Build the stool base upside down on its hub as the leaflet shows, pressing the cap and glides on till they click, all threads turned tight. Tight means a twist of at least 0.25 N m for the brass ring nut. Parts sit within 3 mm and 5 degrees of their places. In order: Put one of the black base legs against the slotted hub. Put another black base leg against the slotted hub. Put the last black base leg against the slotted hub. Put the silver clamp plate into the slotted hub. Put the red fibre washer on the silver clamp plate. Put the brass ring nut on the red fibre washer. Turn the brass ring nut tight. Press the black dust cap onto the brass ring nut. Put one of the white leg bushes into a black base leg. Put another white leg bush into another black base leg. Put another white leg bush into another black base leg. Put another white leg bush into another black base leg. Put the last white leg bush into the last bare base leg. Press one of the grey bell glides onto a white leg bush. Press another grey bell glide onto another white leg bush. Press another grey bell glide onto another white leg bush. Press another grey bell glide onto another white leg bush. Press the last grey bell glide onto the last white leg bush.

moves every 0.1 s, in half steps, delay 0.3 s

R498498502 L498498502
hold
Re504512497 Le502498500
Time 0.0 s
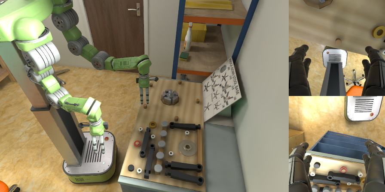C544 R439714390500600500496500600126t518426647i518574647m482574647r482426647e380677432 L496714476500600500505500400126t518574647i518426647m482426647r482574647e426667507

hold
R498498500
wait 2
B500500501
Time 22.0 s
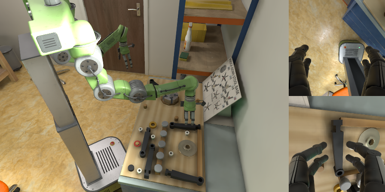C544 R564729432505596473487474404044t518470647i518530646m482530646r482470647e486665429 L458708563500600500549500413126t518574647i518426647m482426647r482574647e401662512

R500534490
R499522492
R499510496
hold
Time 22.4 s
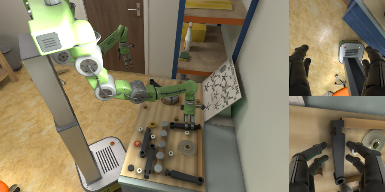C544 R565737430506596473487474404044t518470647i518530646m482530646r482470647e487666429 L458708563500600500549500413126t518574647i518426647m482426647r482574647e401662512

hold
hold
R496498499t500506500i500495500m500495500r500506500
Rt500511500i500489500m500490500r500511500
R498498498500500498500t500512500i500488500m500489500r500512500
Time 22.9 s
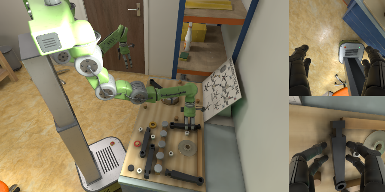C544 R566739429506596473487474404044t518470647i518530646m482530646r482470647e487666429 L458708563500600500549500413126t518574647i518426647m482426647r482574647e401662512

Rt500505500i500489500m500489500r500507500
Ri500498499m500499500r500501499
Rt500515494i500481492m500482493r500519492
Rt500527487i500465481m500466482r500536481
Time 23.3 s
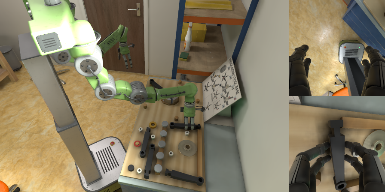C544 R565739429507596473487474404029t518478647i518523647m482523647r482479647e487667428 L458708563500600500549500413126t518574647i518426647m482426647r482574647e401662512

Rt500535481i500454472m500456473r500545472
R498492500i500456473
R498470500m500458475
R494444503500498500500r500543473
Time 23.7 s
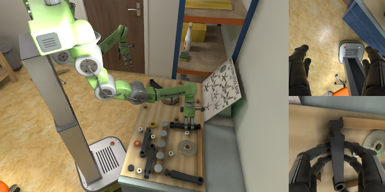C544 R565739429507596473487474404025t518479647i518521646m482520645r482480646e487667428 L458708563500600500549500413126t518574647i518426647m482426647r482574647e401662512

R477422522500492502500i500456474
R459414545501488504500
R440434568501482504500
R425462587499476506500
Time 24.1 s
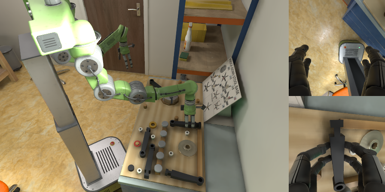C544 R565731430507596473488474404025t518480646i518521646m482520645r482481646e484665429 L458708563500600500549500413126t518574647i518426647m482426647r482574647e401662512

R418484596499474506500
R416494598499474506500
R416500596499474506500
R416500596499474508500
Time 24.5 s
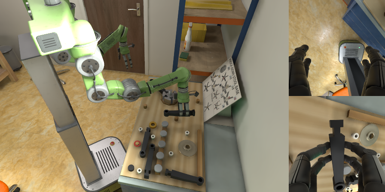C544 R552719446509596475504475403025t518480646i518521646m482520645r482481646e473664433 L457708563500600500549500413126t518574647i518426647m482426647r482574647e401662513

R416500596499474508500
R418502594499474506500
R426510585501476506500
R440518568501480506500
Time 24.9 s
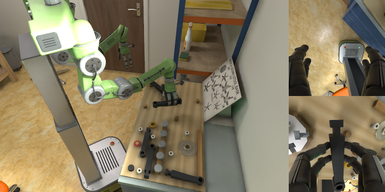C544 R534719467510596476523474406025t518480646i518521646m482520645r482481646e465664437 L458708563500600500549500413126t518574647i518426647m482426647r482574647e401662513

R464528540501488504500
R482530517
R494520503
R498506498
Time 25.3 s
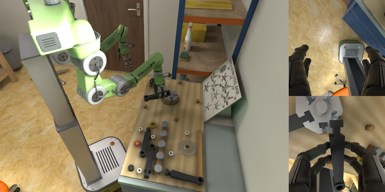C544 R521722484511597477539474412025t518480646i518521646m482520645r482481646e462665442 L457708563500600500549500413126t518574647i518426647m482426647r482574647e401662513

hold
hold
hold
hold
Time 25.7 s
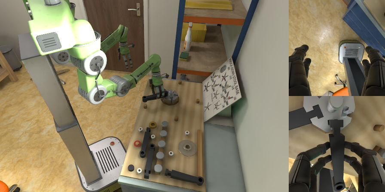C544 R520726486510597477540475412025t518480646i518521646m482520645r482481646e461666442 L458708563500600500549500413126t518574647i518426647m482426647r482574647e401662513

R500498498
hold
hold
R500498498
hold
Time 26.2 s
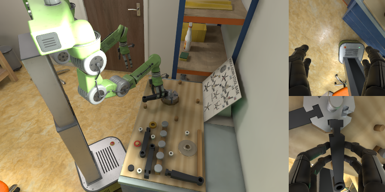C544 R520726486511597477540475412025t518480646i518521646m482520645r482481646e461666442 L458708563500600500549500413126t518574647i518426647m482426647r482574647e401662513

hold
R502500498507498503500
R502500498513498506500
hold
R500498498503500504500
R500498498
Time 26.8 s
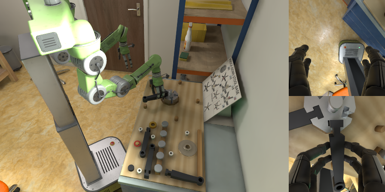C544 R520726486509598482541480411025t518480646i518521646m482520645r482481646e462667441 L457708563500600500549500413126t518574647i518426647m482426647r482574647e401662513

hold
hold
hold
R498500498
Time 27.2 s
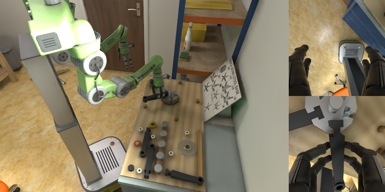C544 R520726486507598483541482411025t518480646i518521646m482520645r482481646e462667441 L458708563500600500549500413126t518574647i518426647m482426647r482574647e401662513

R498500498502500498500
R498502500
R498506498
R498510498
R498510498
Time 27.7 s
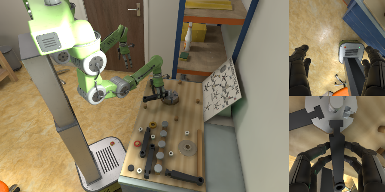C544 R520726486508598484541482411025t518480646i518521646m482520645r482481646e461667440 L458708563500600500549500413126t518574647i518426647m482426647r482574647e401662513

R500508500
R500508498
R498510498
R498510498
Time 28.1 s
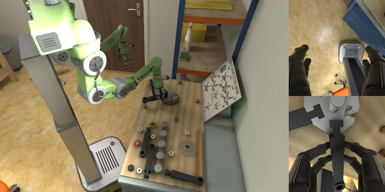C544 R520729486508598484541482411025t518480646i518521646m482520645r482481646e461668440 L458708563500600500549500413126t518574647i518426647m482426647r482574647e401662513

R498508498
R500508498500502500500
R498508500
R498510500500504500500
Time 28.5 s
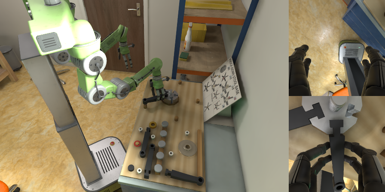C544 R520731486508598484541482411025t518480646i518521646m482520645r482481646e461669440 L458708563500600500549500413126t518574647i518426647m482426647r482574647e401662513

R498510500500506500500
R498508500
R498508500502504500500
R498508500
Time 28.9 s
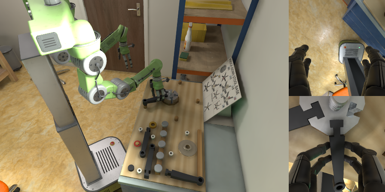C544 R520734486507598483539482410025t518480646i518521646m482520645r482481646e462670441 L458708563500600500549500413126t518574647i518426647m482426647r482574647e401662513

R498508498
R498506498
Ri500457475m500458476
hold
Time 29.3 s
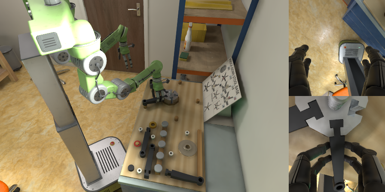C544 R520736486507598484536482409025t518480646i518521646m482520645r482481646e462671441 L458708563500600500549500413126t518574647i518426647m482426647r482574647e401662513

hold
Rt500521491i500471488m500472488r500528487
R498500498t500504499i500494499m500495499r500505499
Rt500499500i500501500m500501500r500499500
R498502498t500499500i500501500m500501500r500499500
Rt500498500i500501500m500501500r500499500
R500496498t500498500i500501500m500501500r500498500
R500472498t500492500i500507500m500507500r500491500
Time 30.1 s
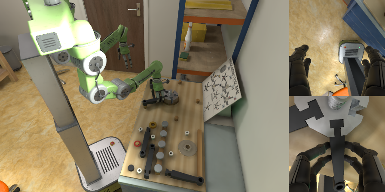C544 R520736487507598484536482409029t518478647i518523646m482523646r482479646e462671441 L457708563500600500549500413126t518574647i518426647m482426647r482574647e402662513

R501444492500506500500t500488500i500514500m500514500r500485500
R504432463500530500500t500485500i500516500m500517500r500483500
R509436430502556502500i500511500m500512500
R514460409502572502500
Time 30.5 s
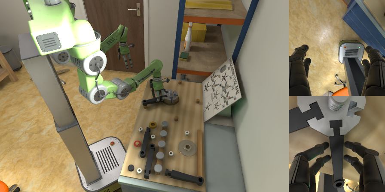C544 R520730486507598484535483408043t518470647i518530646m482529646r482471647e462669440 L458708563500600500549500413126t518574647i518426647m482426647r482574647e401662513

R517484400502578502500
R516496398502580502500
R517498400502580500500
R515500400502580500500t501499500
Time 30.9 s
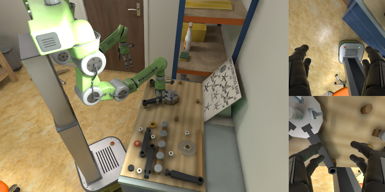C544 R522721469499599485488485402064t518460647i518540646m482541646r482460646e461668433 L457708563500600500549500413126t518574647i518426647m482426647r482574647e401662513

R514500399502582500500
R515500400500580498500
R515500400500578498500
R515500400500580498500
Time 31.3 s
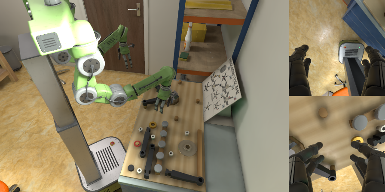C544 R526721447492599492434488426065t519460647i518540646m482541646r482460646e460670425 L458708563500600500549500413126t518574647i518426647m482426647r482574647e402662513

R515500400499580496500
R515500400499578496500
R513498403499578496500
R513498403497578496500
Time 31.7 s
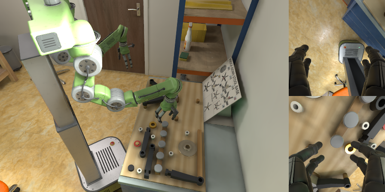C544 R529721426490600498403490477065t519459647i518540646m482541646r482460646e459672419 L458708563500600500549500413126t518574647i518426647m482426647r482574647e401662513

R513500401497580496500
R515498402497578496500
R515498402495578497500
R513498403495578497500
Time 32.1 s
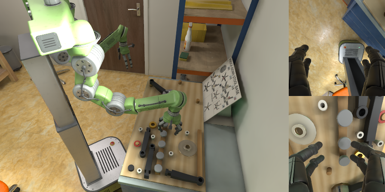C544 R532721405493600503407493536065t519459647i518540646m482541646r482460646e462675414 L458708563500600500549500413126t518574647i518426647m482426647r482574647e402662513

R513498405495578497500
R513498405496578499500
R513498403496578499500
R513498405494578499500
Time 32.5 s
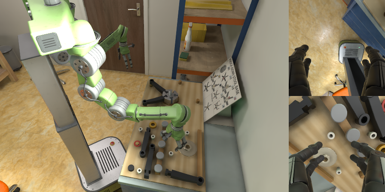C544 R536721383497600504443495582065t519459647i518540646m482541646r482460646e467676407 L458708563500600500549500413126t518574647i518426647m482426647r482574647e402662513

R514500407494578499500
R511506417496570499500
R509514430496558499500
R505524455496538499500
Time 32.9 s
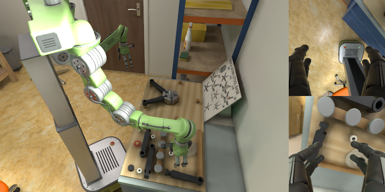C544 R539722362499600502500498600065t519459647i518540646m482541646r482460646e473675398 L458708562500600500549500413126t518574647i518426647m482426647r482574647e402662513

R501528482496518499500
R497518496
R498504500
hold
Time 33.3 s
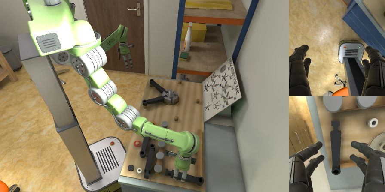C544 R540727351499600500530500595065t519459647i518540646m482541646r482460646e477675393 L458708562500600500549500413126t518574647i518426647m482426647r482574647e402662513

hold
hold
hold
R496498503
hold
